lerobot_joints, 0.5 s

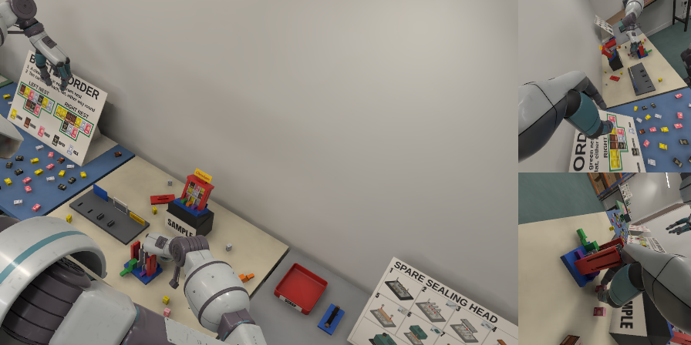R joints 49 50 -70 114 63 -34 -54, 537 -41 32, 46 16 -87, -16 98 9, 3, tips 21 40 153, 24 72 155, 8 54 86. L joints 79 67 -57 70 113 -88 -73, 674 564 328, -1 0 -100, -26 96 0, 16, tips 22 -32 153, 23 -84 154, 9 -54 93. Torso joints 547. Base. Camera -224 -643 1274, 69 30 -66, 53 -83 17
{"right_j1.pos": 48.9, "right_j2.pos": 49.6, "right_j3.pos": -69.7, "right_j4.pos": 114.3, "right_j5.pos": 62.9, "right_j6.pos": -33.9, "right_j7.pos": -53.8, "right_grip.pos": 2, "right_thumb_x.pos": 21.2, "right_thumb_y.pos": 39.7, "right_thumb_z.pos": 153.2, "right_index_x.pos": 24.1, "right_index_y.pos": 71.6, "right_index_z.pos": 155.2, "right_middle_x.pos": 8.4, "right_middle_y.pos": 53.9, "right_middle_z.pos": 85.9, "left_j1.pos": 79.0, "left_j2.pos": 67.1, "left_j3.pos": -56.7, "left_j4.pos": 69.8, "left_j5.pos": 113.1, "left_j6.pos": -88.2, "left_j7.pos": -73.3, "left_grip.pos": 14, "left_thumb_x.pos": 21.6, "left_thumb_y.pos": -32.2, "left_thumb_z.pos": 152.9, "left_index_x.pos": 22.7, "left_index_y.pos": -83.9, "left_index_z.pos": 154.5, "left_middle_x.pos": 8.7, "left_middle_y.pos": -54.2, "left_middle_z.pos": 92.8, "t1.pos": 546.8, "forward.pos": 0.0, "left.pos": 0.0, "turn_left.pos": 0.0}

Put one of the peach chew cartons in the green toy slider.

{"right_j1.pos": 50.7, "right_j2.pos": 51.4, "right_j3.pos": -66.0, "right_j4.pos": 122.4, "right_j5.pos": 59.3, "right_j6.pos": -40.5, "right_j7.pos": -43.8, "right_grip.pos": 0, "right_thumb_x.pos": 22.1, "right_thumb_y.pos": 46.7, "right_thumb_z.pos": 151.6, "right_index_x.pos": 25.1, "right_index_y.pos": 63.8, "right_index_z.pos": 153.0, "right_middle_x.pos": 8.4, "right_middle_y.pos": 53.8, "right_middle_z.pos": 80.7, "left_j1.pos": 79.0, "left_j2.pos": 67.1, "left_j3.pos": -56.7, "left_j4.pos": 69.9, "left_j5.pos": 113.1, "left_j6.pos": -88.2, "left_j7.pos": -73.3, "left_grip.pos": 14, "left_thumb_x.pos": 21.7, "left_thumb_y.pos": -31.6, "left_thumb_z.pos": 153.0, "left_index_x.pos": 22.3, "left_index_y.pos": -83.8, "left_index_z.pos": 154.4, "left_middle_x.pos": 8.6, "left_middle_y.pos": -54.3, "left_middle_z.pos": 93.0, "t1.pos": 546.9, "forward.pos": -0.1, "left.pos": 0.1, "turn_left.pos": 0.0}
